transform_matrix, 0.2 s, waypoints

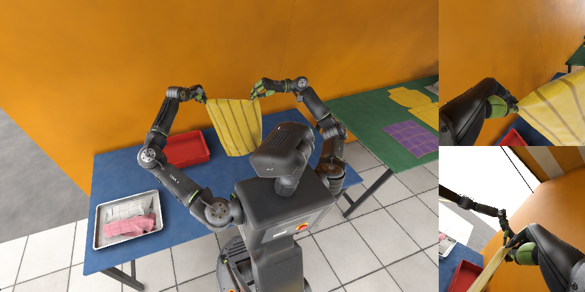R 513 -119 1312, 21 73 -64, 8 64 76, 0, tips 15 49 123, 24 55 127, 2 49 127, -12 47 122, -28 49 109. L 634 98 1262, 10 -44 -89, -85 44 -31, 0, tips 14 -42 126, 22 -52 126, 6 -50 126, -13 -47 122, -28 -49 110. Base. Camera -243 296 1909, 64 -20 -74, -31 -95 -2
right matrix: -0.973 0.081 0.214 0.513 0.215 0.643 0.735 -0.119 -0.078 0.761 -0.644 1.312; gripper: 0.000; thumb: 0.015 0.049 0.123; index: 0.024 0.055 0.127; middle: 0.002 0.049 0.127; ring: -0.012 0.047 0.122; little: -0.028 0.049 0.109
left matrix: -0.525 -0.846 0.099 0.634 -0.785 0.436 -0.440 0.098 0.329 -0.309 -0.892 1.262; gripper: 0.000; thumb: 0.014 -0.042 0.126; index: 0.022 -0.052 0.126; middle: 0.006 -0.050 0.126; ring: -0.013 -0.047 0.122; little: -0.028 -0.049 0.110
base: 0.000 0.000 0.000

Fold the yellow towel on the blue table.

right matrix: -0.968 0.138 0.210 0.518 0.250 0.621 0.743 -0.123 -0.028 0.772 -0.636 1.308; thumb: 0.020 0.078 0.106; index: 0.019 0.032 0.116; middle: 0.005 0.037 0.119; ring: -0.012 0.048 0.122; little: -0.028 0.050 0.109
left matrix: -0.516 -0.839 0.173 0.643 -0.817 0.422 -0.393 0.099 0.257 -0.344 -0.903 1.284; thumb: 0.020 -0.083 0.104; index: 0.018 -0.028 0.114; middle: 0.005 -0.039 0.119
base: 0.000 0.000 0.001
